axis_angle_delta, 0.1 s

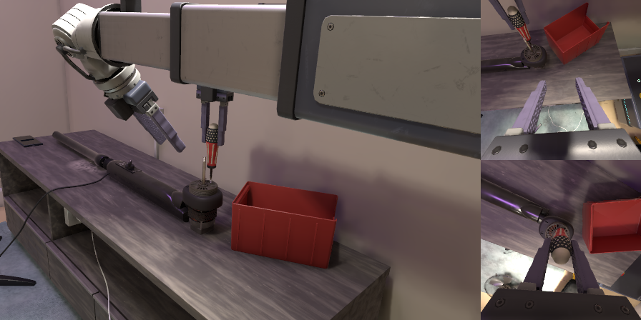R 805 -166 242, 0 0 -100, -94 -33 0, 33. L 698 41 295, -1 -63 -78, -100 1 0, 50. Camera 133 440 493, 65 -69 -32, -71 -70 6

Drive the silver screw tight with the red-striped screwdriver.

right position: -0.1 0.1 -0.2; rotation: 0.01 0.01 -1.00 31.5; gripper: 0.1
left position: 0.1 0.0 -0.1; rotation: 0.82 0.55 0.16 0.1
